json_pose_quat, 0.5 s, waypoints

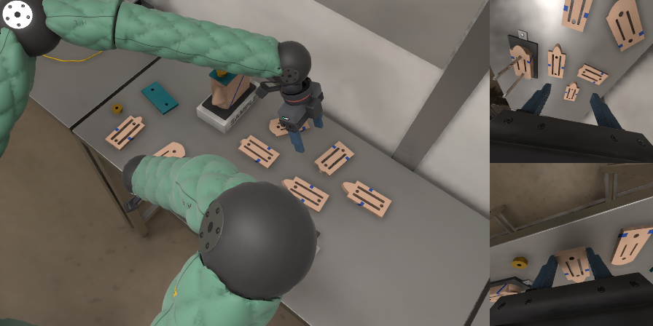R 598 81 897, 37 -3 -93, 6 100 0, 55. L 864 -94 1026, 3 -38 -93, 100 8 0, 75. Camera 332 -326 1879, 38 30 -87, 64 -77 2
{"right": {"position": [0.598, 0.081, 0.897], "rotation": [0.190, 0.031, 0.981, -0.008], "gripper": 0.055}, "left": {"position": [0.864, -0.094, 1.026], "rotation": [0.141, 0.666, 0.721, -0.132], "gripper": 0.075}}

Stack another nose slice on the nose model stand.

{"right": {"position": [0.608, -0.019, 0.981], "rotation": [0.188, -0.122, 0.974, 0.024], "gripper": 0.045}, "left": {"position": [0.894, -0.212, 0.970], "rotation": [0.141, 0.666, 0.721, -0.130]}}
